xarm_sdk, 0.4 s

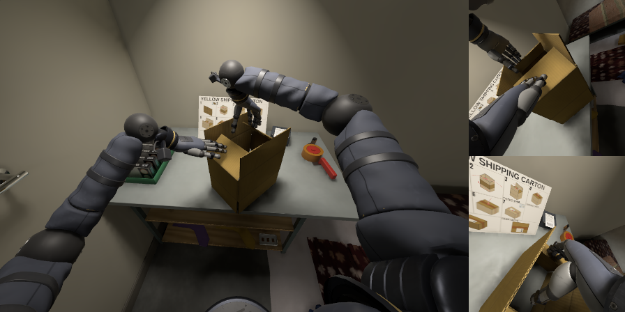R 640 -239 1070, -6 13 -99, 44 -89 -15, 93, tips 15 -6 124, 21 102 124, 4 102 125, -13 100 122, -28 99 105. L 537 -41 1008, 3 -8 -100, -24 97 -9, 32, tips 55 -104 74, 27 -144 97, 5 -157 98, -17 -145 97, -39 -120 89. Base. Head -19 41. Camera 129 -28 1397, 71 -24 -66, -33 -95 0
right.set_servo_cartesian([639.8, -239.0, 1069.6, -171.5, -0.1, 26.4])
right.set_gripper_position(822)
right.move_thumb(15.2, -5.9, 124.3)
right.move_index(21.2, 102.2, 124.4)
right.move_middle(4.0, 101.6, 124.8)
right.move_ring(-12.9, 99.9, 121.7)
right.move_little(-27.9, 99.2, 105.1)
left.set_servo_cartesian([536.9, -41.4, 1008.4, -175.0, 0.4, -166.2])
left.set_gripper_position(279)
left.move_thumb(55.5, -103.7, 74.3)
left.move_index(26.7, -143.7, 96.8)
left.move_middle(4.6, -156.7, 97.6)
left.move_ring(-17.4, -144.7, 97.1)
left.move_little(-39.4, -120.2, 88.7)
base.move(0.0, 0.0, 0.0)
head.move(-19.0, 41.4)

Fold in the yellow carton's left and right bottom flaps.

right.set_servo_cartesian([632.5, -214.5, 1019.1, -178.3, 0.1, 26.8])
right.set_gripper_position(771)
right.move_thumb(15.2, -6.0, 124.3)
right.move_index(21.2, 95.2, 126.4)
right.move_middle(3.9, 96.3, 125.8)
right.move_ring(-12.8, 100.1, 121.7)
right.move_little(-27.9, 98.6, 104.9)
left.set_servo_cartesian([538.5, -43.8, 983.9, -176.0, 0.2, -166.2])
left.set_gripper_position(269)
left.move_thumb(54.9, -103.7, 74.7)
left.move_index(26.7, -143.8, 96.6)
left.move_middle(4.1, -153.2, 102.4)
left.move_little(-40.2, -123.0, 84.8)
